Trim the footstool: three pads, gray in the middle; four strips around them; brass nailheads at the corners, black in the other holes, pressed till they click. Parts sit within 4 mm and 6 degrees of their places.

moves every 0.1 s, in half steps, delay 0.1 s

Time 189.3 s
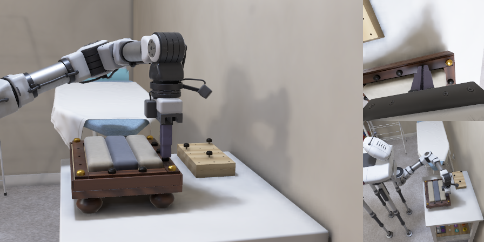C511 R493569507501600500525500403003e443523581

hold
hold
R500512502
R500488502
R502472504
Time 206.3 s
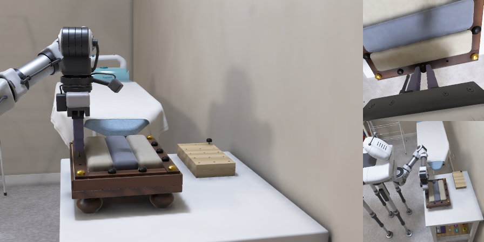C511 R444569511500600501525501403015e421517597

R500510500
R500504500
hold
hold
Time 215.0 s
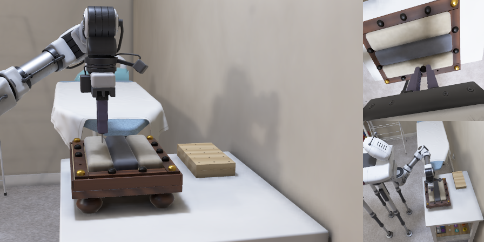C511 R455557504500600501526501403015e429513589

R458514445e546518467
R472522463
R482522478
R491514489
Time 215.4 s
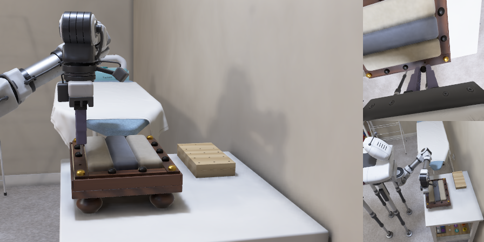C511 R448561495500600501525501403015e436515583

hold
hold
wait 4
R504506500
R508514501
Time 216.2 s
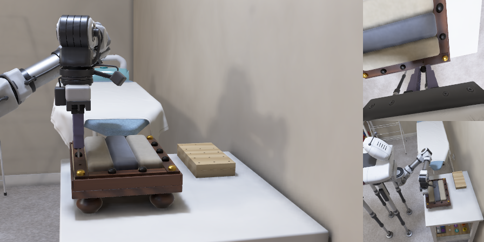C511 R448562495500600501525501403015e436515583

R506522501
R500526500
R496526500
R498524500
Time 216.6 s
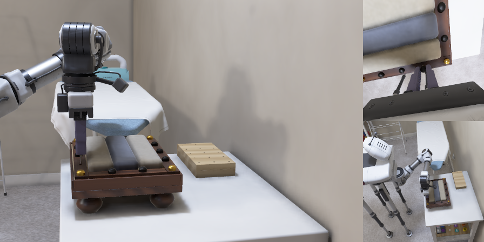C511 R449567495500600501525501403015e437517584

R500522500
R500518500
R498510500
R500504500
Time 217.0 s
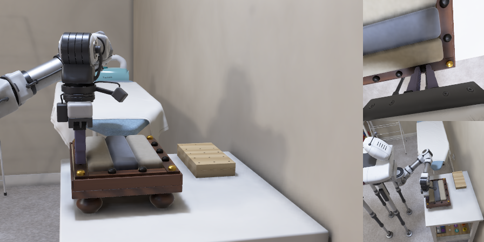C511 R448571495500600501525501403015e438519584

hold
hold
R500514500
R500526500
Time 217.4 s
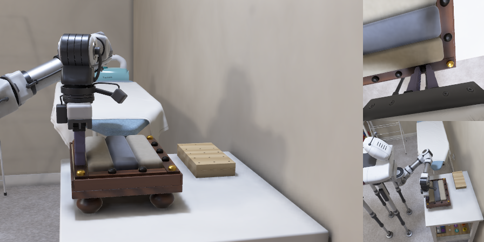C511 R448571495500600500526500403015e438519584

R500526500
R502520500
R502508500
R502496500500502500510
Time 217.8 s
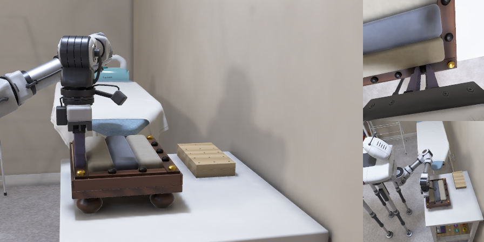C511 R448572495500600501526501403016e438519584

R502494500
hold
hold
hold
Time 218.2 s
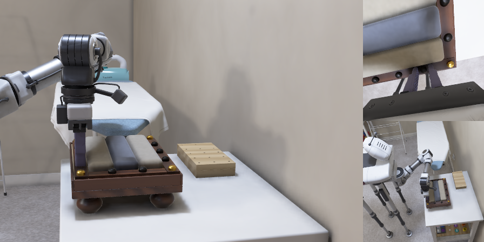C511 R448571495500600501525501403026e438519584

hold
R496482496500500500540
R493462493498500500540
R489446489498500500540
R489440487
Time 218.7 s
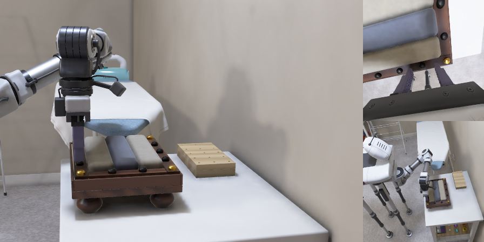C511 R447564494500600500525500403066e437516583

R488434485
R486430484
R486430484
R488436485e507478477
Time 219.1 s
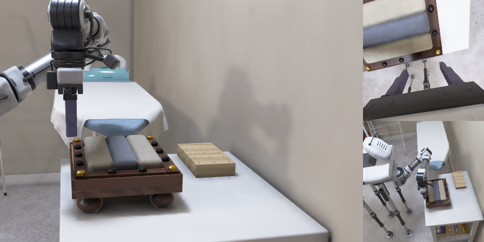C511 R444549491500600500525500403080e437509578

R491444487e519498476
R493456491e516502482
R496476496
hold
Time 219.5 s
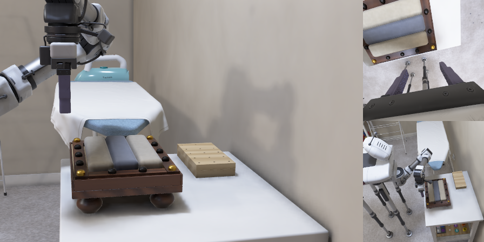C511 R443540488500600500525500403080e439508574

hold
hold
hold
hold
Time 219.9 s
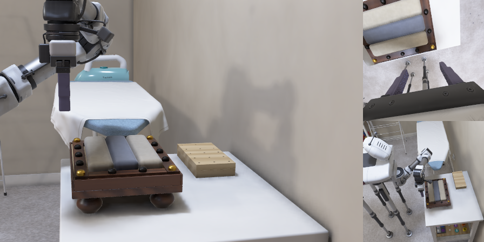C511 R443540488500600500525500403080e439508574

hold
hold
hold
hold
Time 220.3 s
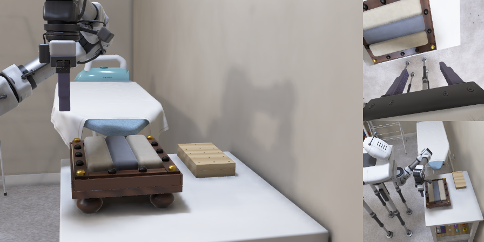C511 R443540488500600500525500403080e439508574

done
